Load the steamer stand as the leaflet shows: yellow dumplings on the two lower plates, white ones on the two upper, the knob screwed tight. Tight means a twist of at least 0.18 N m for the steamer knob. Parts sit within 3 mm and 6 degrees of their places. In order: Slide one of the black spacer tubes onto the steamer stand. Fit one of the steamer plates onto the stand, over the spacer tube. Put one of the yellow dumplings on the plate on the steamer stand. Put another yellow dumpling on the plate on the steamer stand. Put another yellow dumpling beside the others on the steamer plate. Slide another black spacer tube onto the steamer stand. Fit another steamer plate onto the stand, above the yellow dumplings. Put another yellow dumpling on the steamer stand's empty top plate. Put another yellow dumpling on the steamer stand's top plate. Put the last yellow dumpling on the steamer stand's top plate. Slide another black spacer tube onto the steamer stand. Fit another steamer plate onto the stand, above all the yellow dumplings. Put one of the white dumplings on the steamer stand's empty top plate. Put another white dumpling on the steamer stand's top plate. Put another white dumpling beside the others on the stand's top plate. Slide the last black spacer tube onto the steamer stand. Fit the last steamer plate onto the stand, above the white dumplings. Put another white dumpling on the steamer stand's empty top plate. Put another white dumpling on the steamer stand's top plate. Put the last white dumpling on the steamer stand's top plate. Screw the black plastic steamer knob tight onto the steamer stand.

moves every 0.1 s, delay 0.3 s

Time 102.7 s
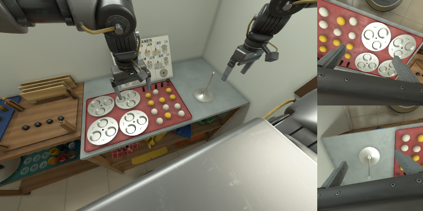C554 R587587353500600500409500458110e623501306 L475589328500600500409500458110e428509289 E475553

hold
R500498500 L500498500
R500492500e500493500 L500493500e500493500
R500485500e500485500 L500485500e500485500
R499477500e500477500 L500477499e500478500
R499472499e499474499 L500472499e500473499
R500469499e499473498 L500470499e501472498
R500472499e500474498 L499472500e501474499
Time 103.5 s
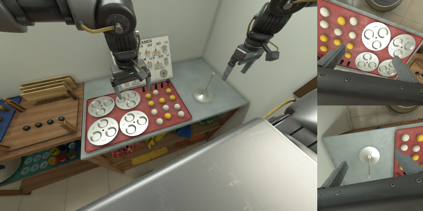C554 R587587353500600500409500458110e623499305 L475589328500600500409500458110e428507289 E475553

R500476500e500476500 L500475500e500476500
R500478500e500476501 L500477500e500477500
R500478500e500477501 L500478500e500477500
R500477500e500477500 L500477500e500477500
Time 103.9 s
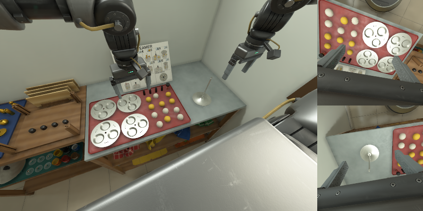C554 R587585353500600500409500458110e622498305 L475587328500600500409500458110e428506289 E475553

R499476500e500477500 L500476499e500476500
R499475499e500476500 L500476499e500476500
R500476499e500476500 L499477499e499477500
R500479500e501478501 L499479500e499478501
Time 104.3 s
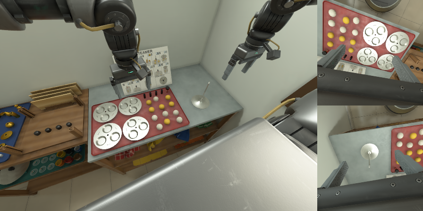C554 R587585354500600500409500458110e622500305 L476587328500600500409500458110e428507289 E475553

R500486500e501483503 L500485500e499483502
hold
R500498500
hold
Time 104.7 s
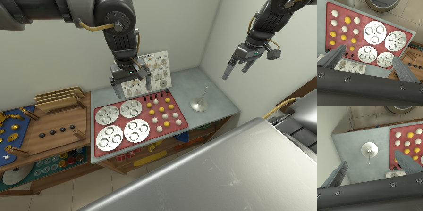C553 R587587354500600500409500458110e623500306 L475588328500600500409500458110e428508289 E475553

hold
hold
hold
B505500495
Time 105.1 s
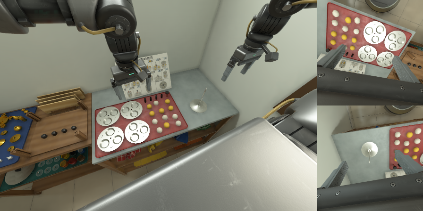C554 R587587353500600500409500458110e623500306 L476589327500600500409500458110e428509289 E475553

B518500483
B531499470
R500502505 B536499465
B529499472
hold
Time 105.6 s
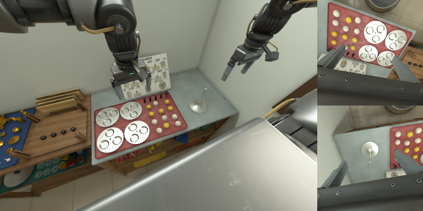C553 R587586354500600501409500458110e622501308 L476588328500600501409500458110e428509291 E475553

R500497494
hold
R500495489
hold
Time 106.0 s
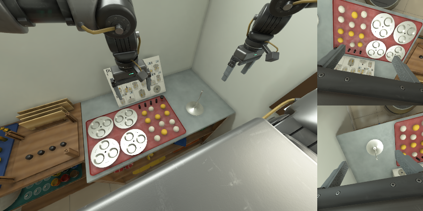C554 R587588352500600499409500458110e623500301 L476590326500600499409500458110e429508285 E475553

hold
hold
hold
L500498496
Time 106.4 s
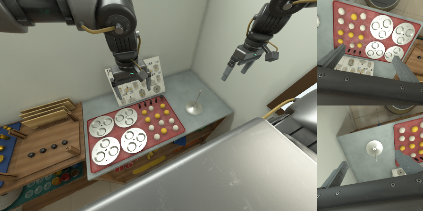C553 R587587354500600501409500458110e623501307 L476589328500600501409500458110e428509291 E475553

hold
hold
hold
E504501
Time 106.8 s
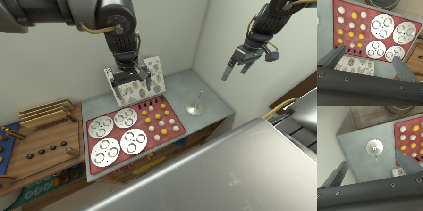C554 R587587353500600500409500458110e623500306 L475589328500600500409500458110e428509289 E475553

E510504
E513505
hold
hold
